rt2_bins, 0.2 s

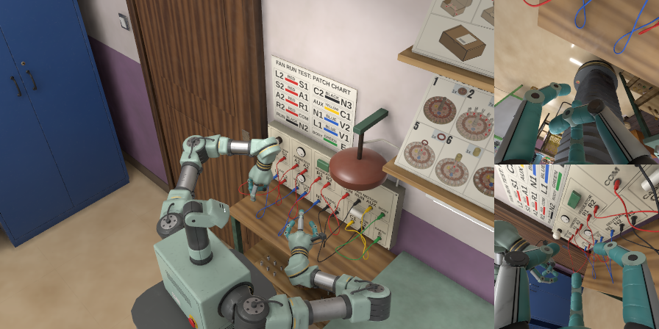R 478 70 247, 70 72 1, 2 -1 -100, 60, tips 0 -38 146, 33 19 146, -33 19 146. L 443 306 229, -22 13 -97, 84 -49 -26, 29, tips 0 -29 102, 17 -9 147, -17 -9 146. Base. Camera -363 -879 1551, 43 65 -63, 80 -59 -7

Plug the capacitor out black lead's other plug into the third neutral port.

0 128 128 128 128 128 128 146 128 128 128 128 128 128 128 128 128 128 128 128 128 128 128 203 128 128 128 128 128 128 128 128 128 128 128 128
